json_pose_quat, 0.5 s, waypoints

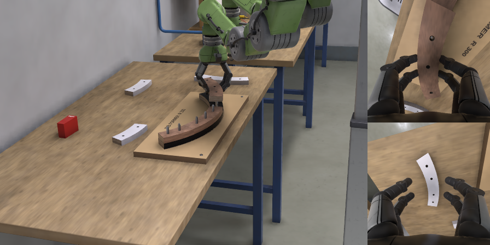R 462 -544 116, 0 0 -100, 13 99 0, 66, tips 18 -41 147, 18 41 146, -18 41 146, -18 -41 147. L 428 -232 87, 0 0 -100, 86 51 0, 37, tips 18 26 146, 18 -27 146, -18 -27 146, -18 26 146. Base. Camera -196 1526 710, 36 -85 -37, -93 -37 -5
{"right": {"position": [0.462, -0.544, 0.116], "rotation": [0.001, 0.063, 0.998, 0.001], "gripper": 0.066, "thumb": [0.018, -0.041, 0.147], "index": [0.018, 0.041, 0.146], "middle": [-0.018, 0.041, 0.146], "ring": [-0.018, -0.041, 0.147]}, "left": {"position": [0.428, -0.232, 0.087], "rotation": [0.002, -0.493, -0.870, 0.000], "gripper": 0.037, "thumb": [0.018, 0.026, 0.146], "index": [0.018, -0.027, 0.146], "middle": [-0.018, -0.027, 0.146], "ring": [-0.018, 0.026, 0.146]}, "base": [0.000, 0.000, 0.000]}

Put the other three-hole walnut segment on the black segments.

{"right": {"rotation": [-0.001, 0.062, 0.998, 0.000], "gripper": 0.067, "index": [0.018, 0.042, 0.146]}, "left": {"position": [0.429, -0.232, 0.056], "rotation": [0.001, -0.493, -0.870, 0.000], "gripper": 0.022, "thumb": [0.019, 0.000, 0.134], "index": [0.018, 0.011, 0.128], "middle": [-0.018, 0.011, 0.128], "ring": [-0.018, -0.011, 0.128]}}
